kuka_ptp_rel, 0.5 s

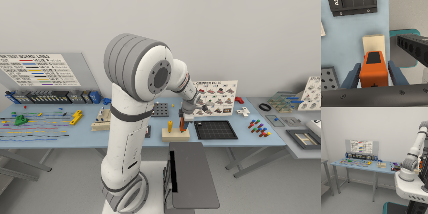R joints 131 17 119 0 43 49, -227 -329 181, 0 0 -100, -1 100 0, 56. Torso joints 525. Base. Head -90 46. Camera -77 69 738, 0 -70 -72, -100 0 0

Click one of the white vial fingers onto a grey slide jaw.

PTP_REL {A1 -0.01, A2 -3.12, A3 -1.97, A4 0.01, A5 5.10, A6 -0.01}
GRIP(55.8)
